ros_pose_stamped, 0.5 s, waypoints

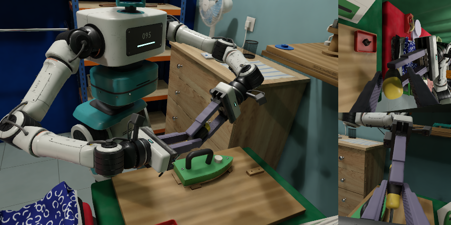R 492 -200 981, 27 95 -18, 96 -27 0, 31. L 495 -190 984, -22 -80 -56, -16 -53 83, 52. Base. Camera 762 -738 1395, -48 73 -49, 81 58 7
right_pose: {position: {x: 0.4917, y: -0.2004, z: 0.9812}, orientation: {x: -0.612, y: -0.462, z: -0.511, w: 0.389}}
right_gripper: {position: 0.0313}
left_pose: {position: {x: 0.4947, y: -0.1901, z: 0.9837}, orientation: {x: 0.874, y: -0.122, z: -0.063, w: 0.467}}
left_gripper: {position: 0.0518}
base: {forward: 0.0000, left: 0.0000, turn_left: 0.000}

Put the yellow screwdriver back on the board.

right_pose: {position: {x: 0.4918, y: -0.2007, z: 0.9815}, orientation: {x: -0.612, y: -0.459, z: -0.514, w: 0.387}}
right_gripper: {position: 0.0003}
left_pose: {position: {x: 0.5038, y: -0.1579, z: 1.0050}, orientation: {x: 0.875, y: -0.123, z: -0.062, w: 0.465}}
base: {forward: -0.0007, left: -0.0001, turn_left: 0.000}
